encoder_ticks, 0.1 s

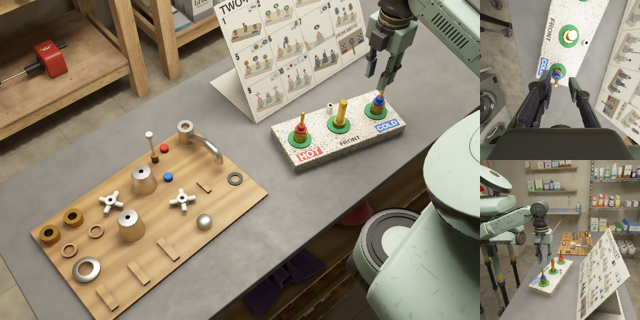R joints 108 111 -65 96 115 -111 -85, 486 -372 166, 0 0 -100, 99 -13 0, 32. Torso joints 581. Base. Camera 172 435 943, 40 -44 -80, -75 -66 -1
3271,3309,1305,3138,3356,788,1082,32,581,0,0,2048

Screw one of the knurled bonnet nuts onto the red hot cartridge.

3219,3313,1348,3158,3379,760,1168,32,581,0,0,2048
